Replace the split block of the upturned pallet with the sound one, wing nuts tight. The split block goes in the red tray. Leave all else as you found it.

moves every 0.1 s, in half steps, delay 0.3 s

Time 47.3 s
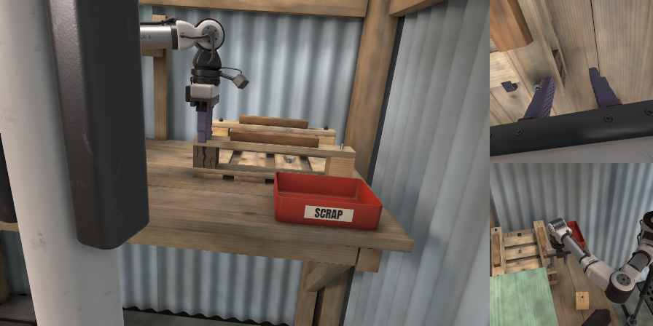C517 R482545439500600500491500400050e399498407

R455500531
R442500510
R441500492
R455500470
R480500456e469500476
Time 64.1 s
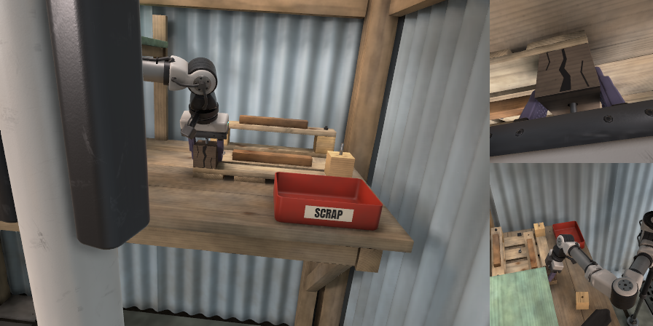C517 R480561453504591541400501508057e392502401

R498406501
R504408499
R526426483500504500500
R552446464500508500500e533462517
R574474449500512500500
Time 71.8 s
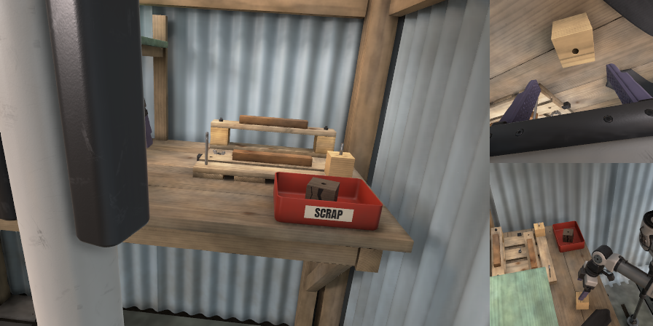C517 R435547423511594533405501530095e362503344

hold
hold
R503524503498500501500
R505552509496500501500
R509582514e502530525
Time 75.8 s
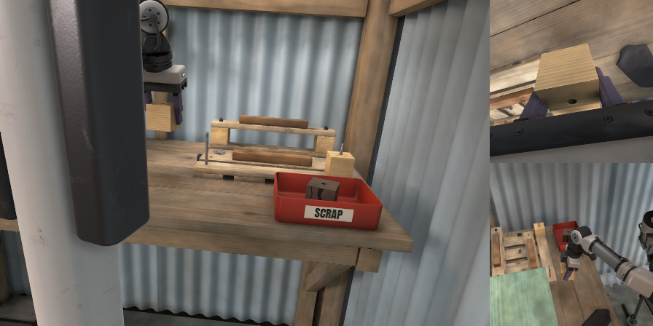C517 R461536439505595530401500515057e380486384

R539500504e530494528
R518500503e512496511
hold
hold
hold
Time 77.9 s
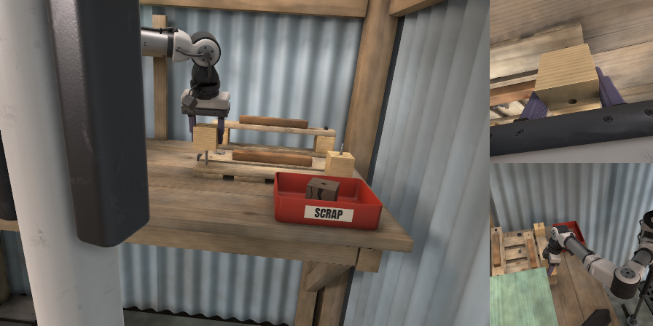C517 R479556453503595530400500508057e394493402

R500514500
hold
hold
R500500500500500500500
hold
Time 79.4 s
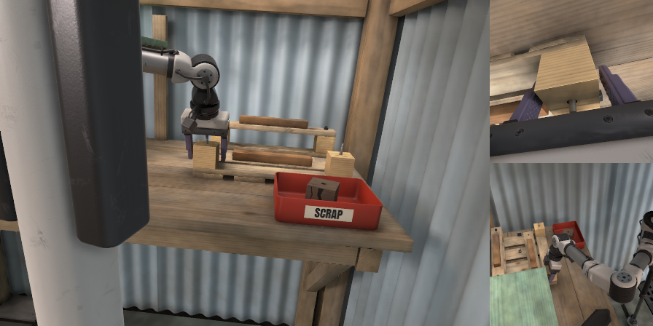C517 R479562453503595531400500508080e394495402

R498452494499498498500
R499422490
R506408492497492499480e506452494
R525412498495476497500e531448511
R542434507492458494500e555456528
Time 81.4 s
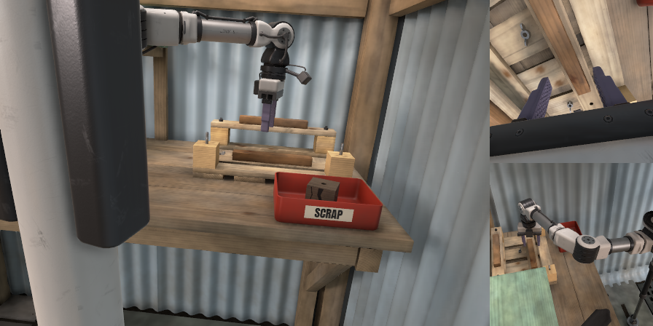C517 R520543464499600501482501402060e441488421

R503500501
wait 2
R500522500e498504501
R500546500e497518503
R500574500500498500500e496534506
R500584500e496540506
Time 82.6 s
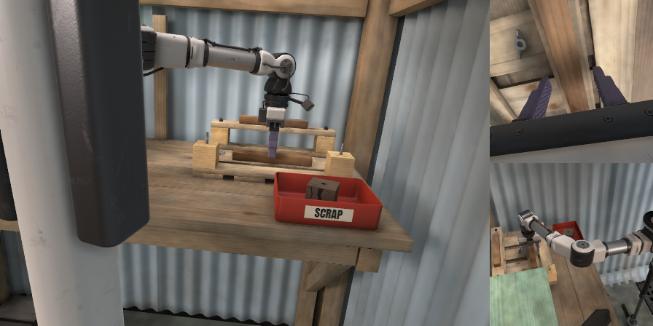C517 R523561464500600500492500400060e443497423

hold
R500500500500500500460
R500500500500500500460
R500500500500500500460
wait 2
R500500500500500500460
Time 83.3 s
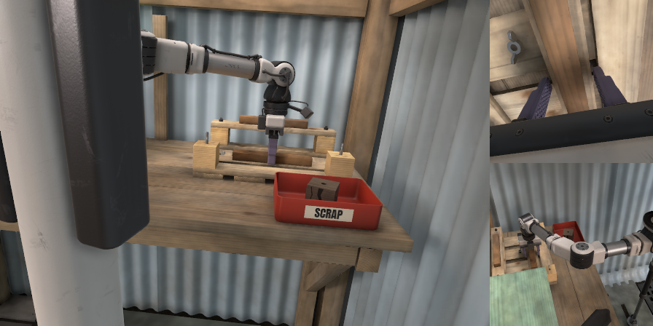C517 R523564464500600500492500400060e443498423

R500500500500500500467
hold
R500488500
R500470500
R500440500
R500410500e500458494
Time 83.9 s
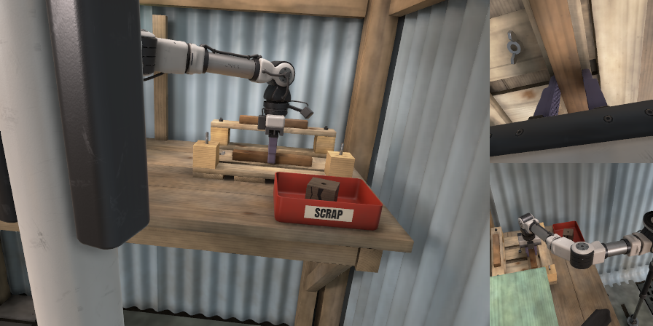C517 R523564464500600500492500400031e443498423

R499388498e503442491
R500382494e505440488
R498400473e494448487
R493428446e477462488
R489462428e465472488
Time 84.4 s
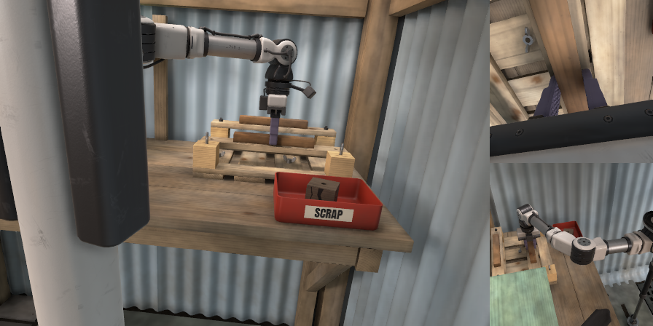C517 R523545464501600500493500400031e443487421

R491488425e465482490
R494510443e473494494
R496524468e485504499
R498524488
R499514498
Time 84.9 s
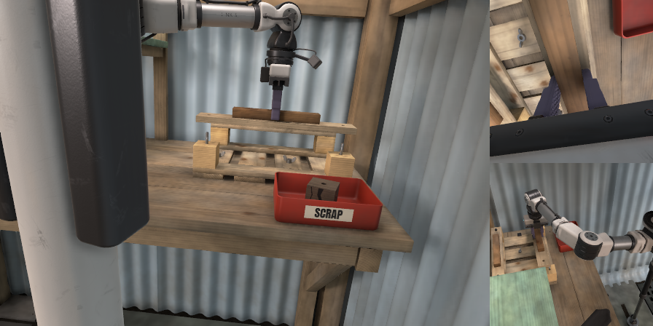C517 R522532450501600500493500400031e436480419

hold
hold
hold
R500500500
R500506500
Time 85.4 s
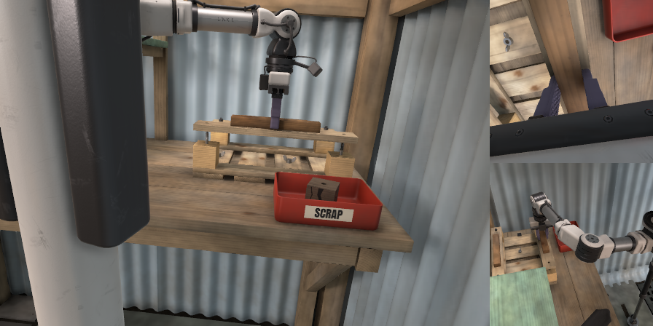C517 R521536447500600500492500400031e435482419

R502510499
R502512499500502500500
R502510499
R500510500
R500510500
R500512500
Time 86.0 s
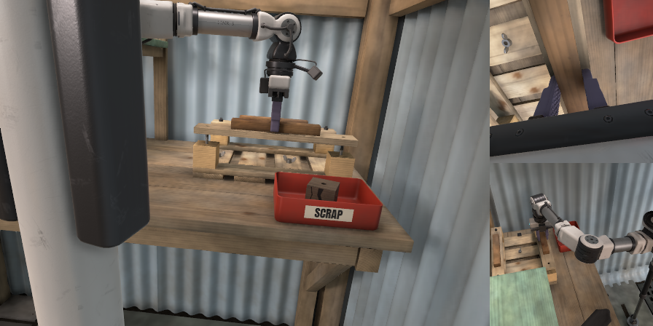C517 R522539447500600500492500400031e436483419

R500512500
R500510500
R500510500
R500510500
R500512500
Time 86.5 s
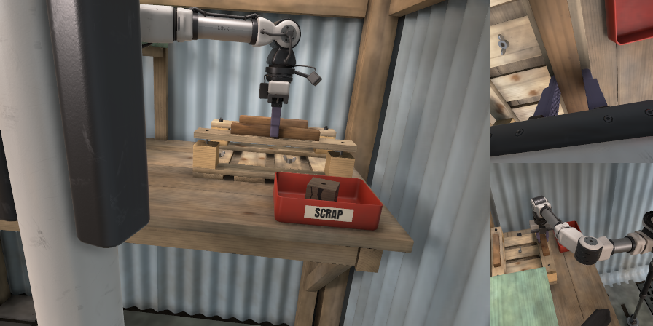C517 R522542447500600500492500400031e435485420

R500510500
R499510498
R500510500
hold
hold
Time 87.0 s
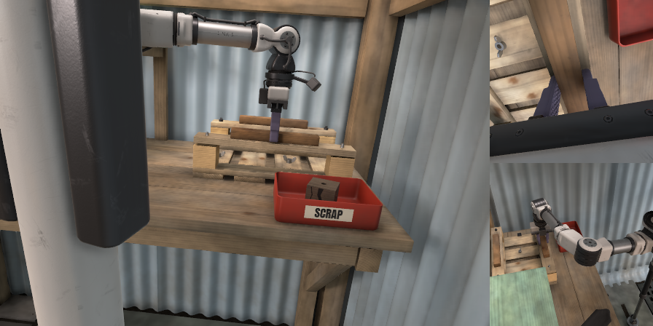C517 R522545447500600500492500400031e435487420

R500504500500500500524
hold
hold
hold
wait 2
R499496498
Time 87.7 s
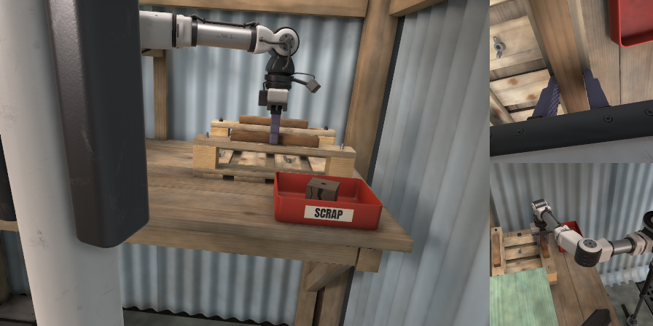C517 R522546447501600500492500400048e435487420

R500480500e501482496
R497460503500500500484
R480448523
R458448545
R436468569e470492493
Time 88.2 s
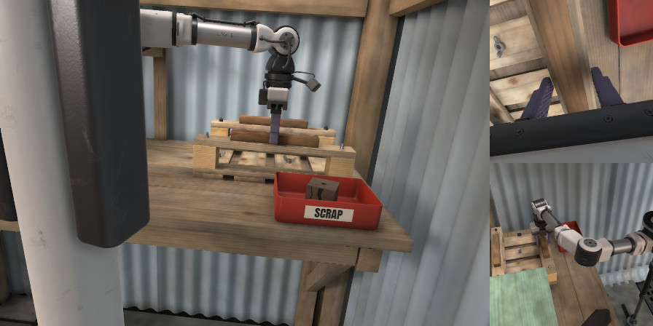C517 R522542447501600500491500400055e435485419

R426492583e468500493
R419514587e467512496
R418526585e468524498
R418540579e470528499
R420552572e473534500
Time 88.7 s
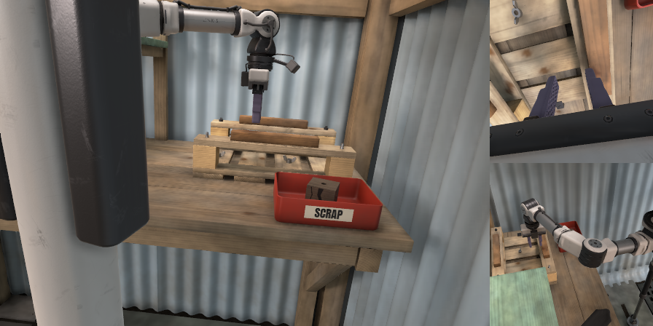C517 R506537464501600500491500400039e428484418

R427566561e475536500
R438576549503498501500e477538499
R460572532
R482556514
R495532504
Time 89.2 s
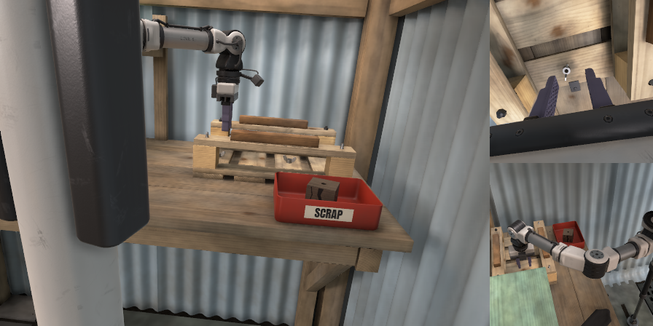C517 R487550480501600500492500400039e421492417

R498512501500500500500
hold
hold
hold
R503520501
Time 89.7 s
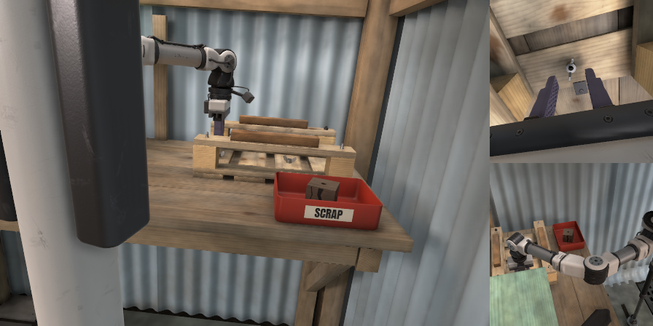C517 R484558482500600500492500400039e420497418

R503542501
R503552501
R501542502e503516503
R500524500
hold
hold
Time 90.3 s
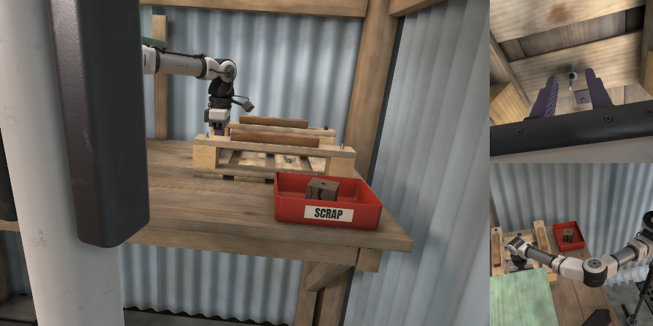C517 R485567482500600500492500400039e421501418

hold
R500500500500500500460
hold
hold
hold
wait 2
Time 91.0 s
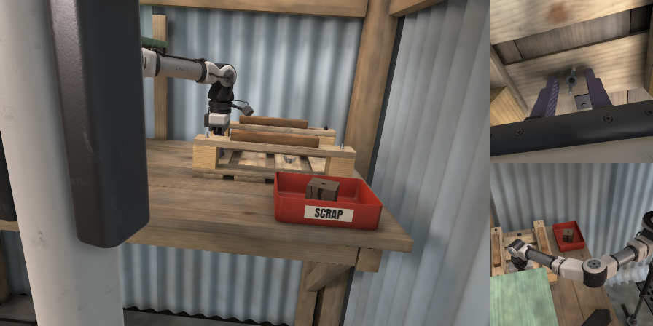C517 R485568482500600500492500400024e421501418

R500490500
R500474500
R500448500
R500422500e501460496
R498404494e497446490
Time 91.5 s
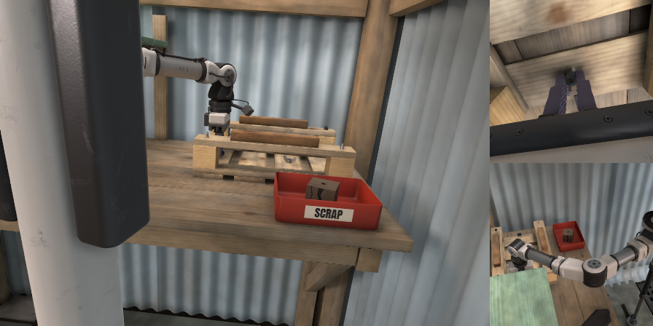C517 R485566482500600500492500400015e421500418

R495396485
R494402468
R492410448
R489426428e457452470
R484444411e446456463
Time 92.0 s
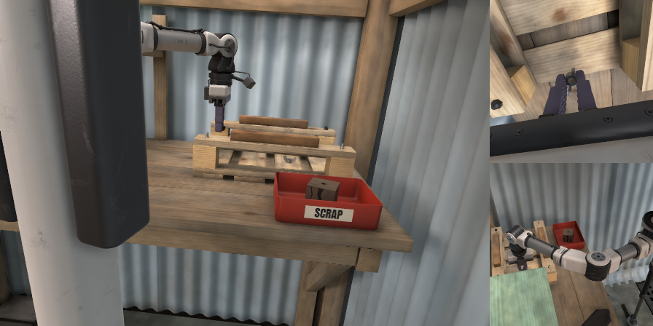C517 R484543479501600501492501400015e419489416

R483464402e443464460
R483480402
R486496418
R490510444
R496518470
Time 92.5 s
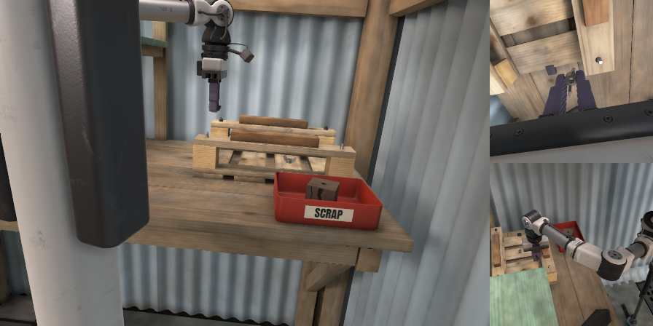C517 R481530458501600501492501400015e406480407

R499512490500500500500
hold
R500500500
hold
R500502500
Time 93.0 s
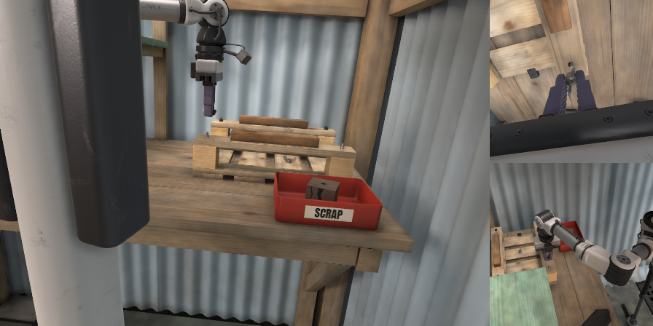C517 R480532450500600501492501400015e402480404

R498514501
R497530499
R497540499e494514502
R497542499e496512501
R498530501
R498522501
R500514500
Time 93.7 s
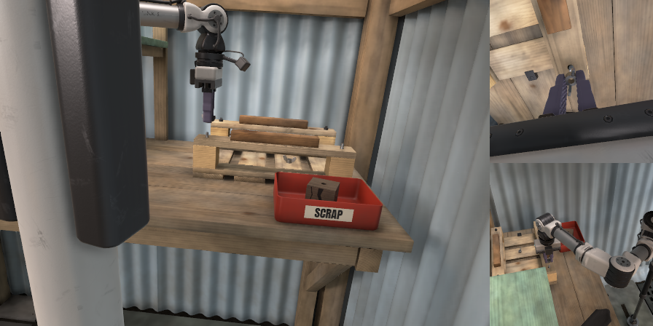C517 R479538450500600500492500400015e401483404

R500514500
hold
hold
hold
hold
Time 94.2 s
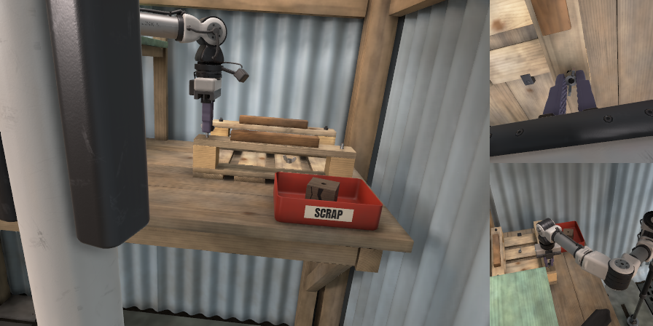C517 R479543450500600501492501400015e400485405

R500506500
R500510500500500500535
R500510500
hold
R502502499
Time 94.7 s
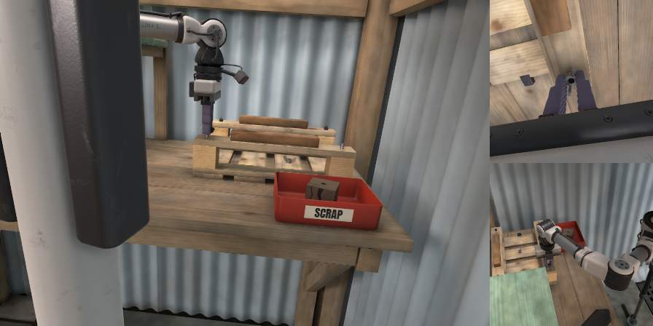C517 R479544450500600501492501400015e400486405

hold
hold
R503500497
R519498481
R534498464
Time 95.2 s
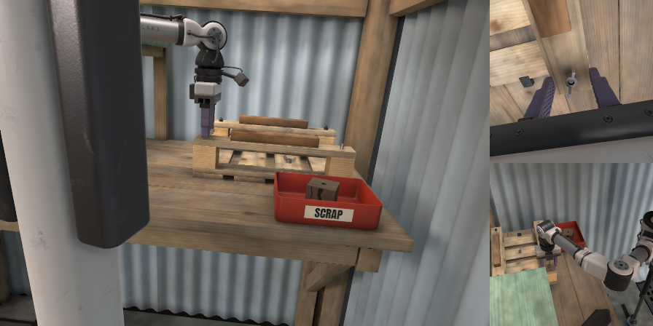C517 R479545450500600501492501400050e400486405

R531498452e507488502
R511500450e493488492
R480500458e472492478
R458502467e459500469
R442500489e453502465
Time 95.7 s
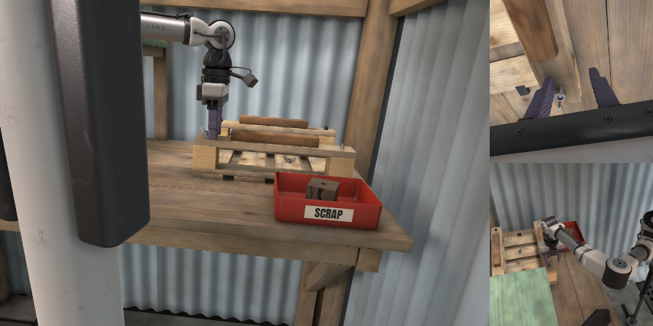C517 R485545442500600501492501400050e401484405

R442500508e459506469
R455500531e478506484
R477500545
R507500548
R530502541
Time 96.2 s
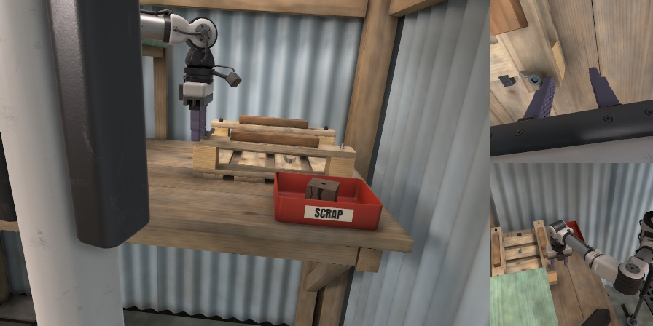C517 R473545440501600501492501400049e392485398

R551500521
R559500500e543496530
R553500475e529492518
R535500459e512490505
R506500452e488492489
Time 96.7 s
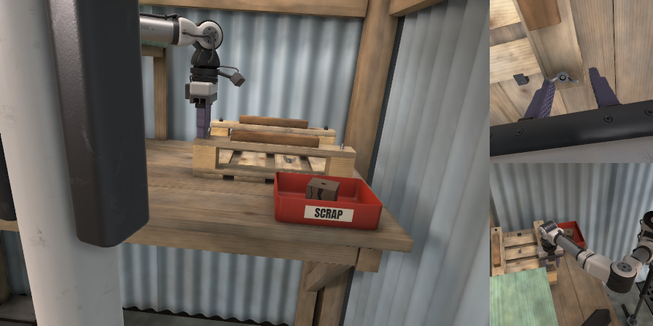C517 R480545448500600500492500400050e400486405

R480500456e469492476
R457500470
R443500491
R444500516
R454500534
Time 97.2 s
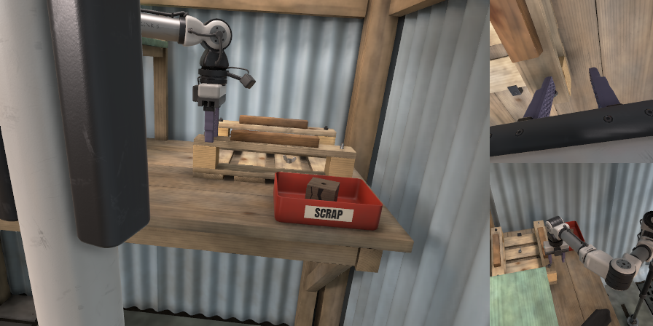C517 R481545438500600501492501400050e397484402

R483500545
R509502548e523500520
R536502534
R552500517
R558500492
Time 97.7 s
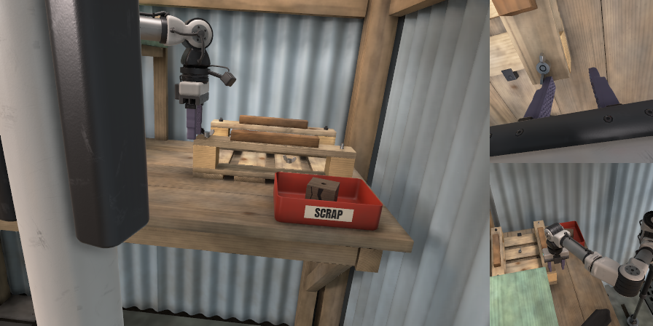C517 R473545445501600500492500400049e394486400

R553500475
R531500459e509490503
R504500453
R472500459
R452500474
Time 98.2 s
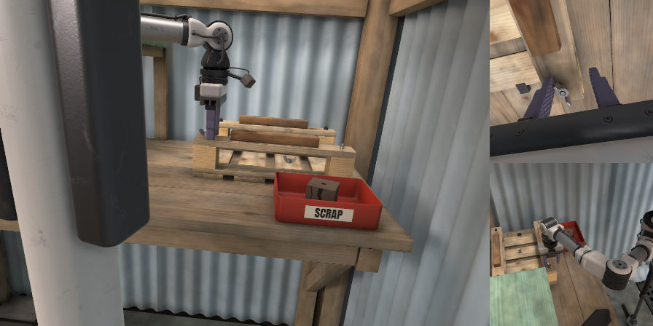C517 R485545444500600501492501400050e402485406

R441500498
R442500517e465502471
R461500536e486500488
R486500547e506502506
R519500544e529504526
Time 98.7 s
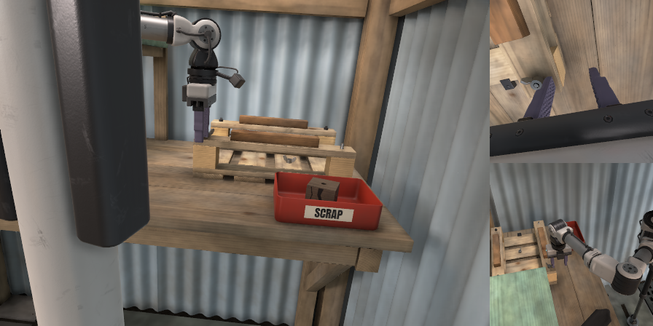C517 R474545439501600501492501400050e393486399

R540500533e540500531
R557500513e544496532
R559500494
R547500470
R524500457
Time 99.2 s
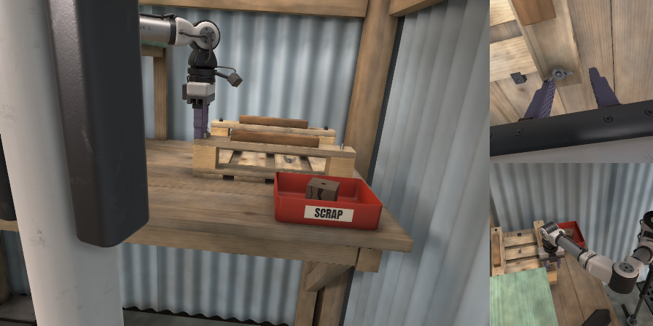C517 R478545448500600500492500400050e399486404

R493500454
R470500459
R450500476e455498466
R441500498e457498465
R447500524e471500476
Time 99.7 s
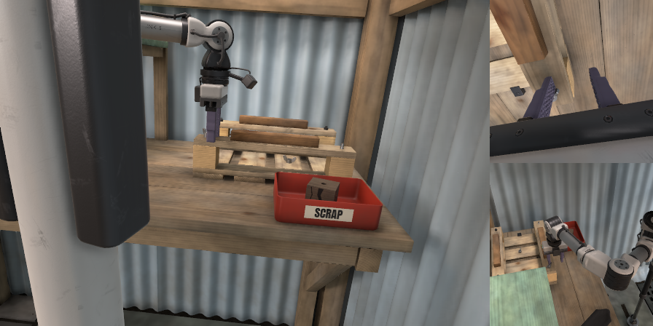C517 R482545439500600501492501400050e399485403

R464500539
R493500549
R519502544
R543502530
R557500509e544494532
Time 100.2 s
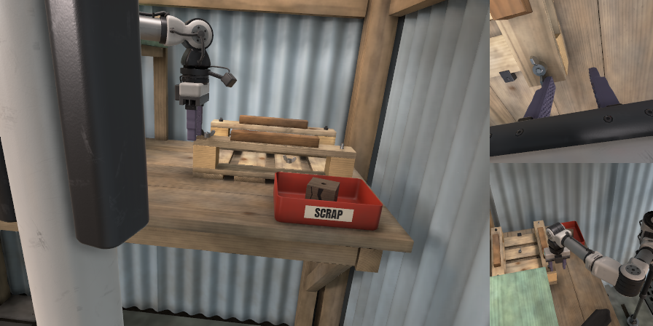C517 R472545444501600500492500400049e393486399

R554500485e535490522
R538500473
R502500499
R473500534
R469500540
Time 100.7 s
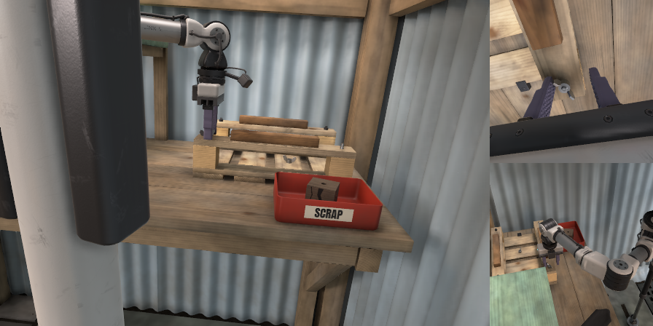C517 R483546445500600501492501400050e401485406

hold
hold
R500500500500500500460
R500500500500500500460
R500500500500500500460
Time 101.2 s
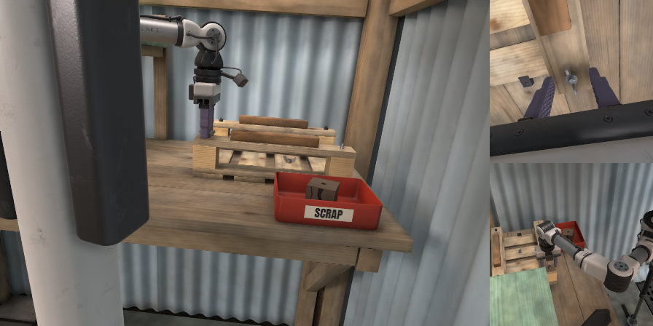C517 R479545450500600500492500400050e400487405

hold
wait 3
R500500500500500500460
hold
hold
hold
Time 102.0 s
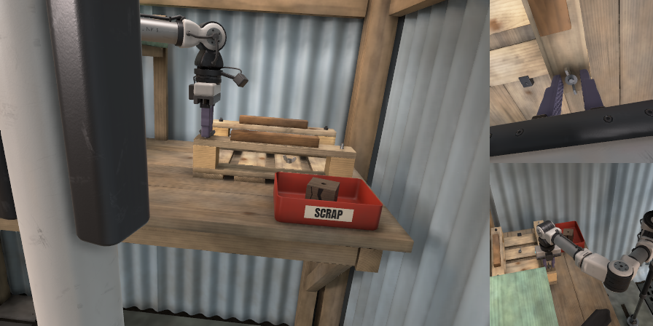C517 R479545450500600501492501400016e400487405

hold
R500500500500534500500e500502500
R500500500500568500500
R500500500500586500500e499514503
R500500500500584500500
R500500500500574500500
R500500500500566500500e499514503
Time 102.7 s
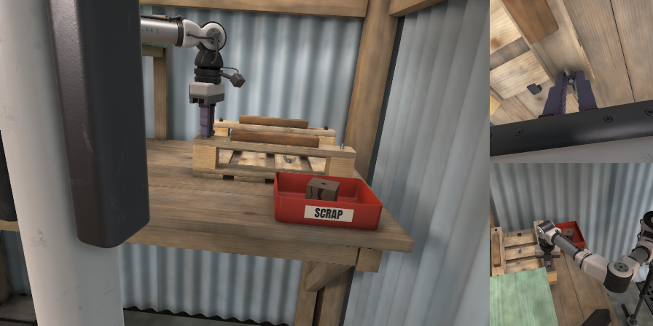C517 R479545450501600500457501410015e400489405

R499500498500562500500
R499500498500560500500
R499500498500560500500e501508502
R499500498500558500500
R500500500500546500500
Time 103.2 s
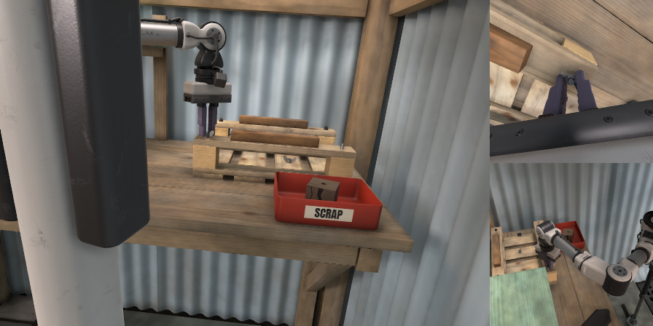C517 R479545450501600500415501447015e400492406

R500500500498534501500
R500500500498526501500
R500500500500526500500
R500500500500496500500
R500500500500488500500
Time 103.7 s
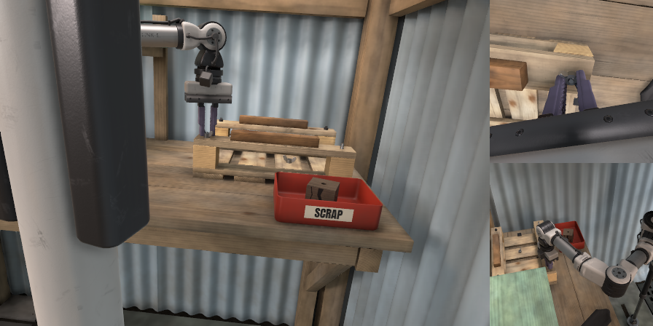C517 R479545450500600500403500477016e400494407

hold
hold
hold
R500500500500500500524
hold
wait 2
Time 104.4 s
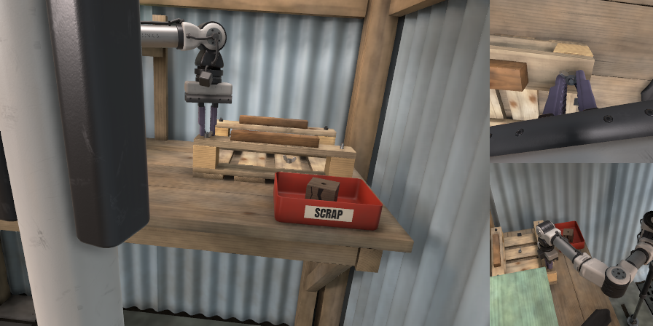C517 R479545450500600500403500475015e400494407

hold
hold
R500492500
R500474500
R511456507500494500500e514472504
R538448521500478500500e542462518
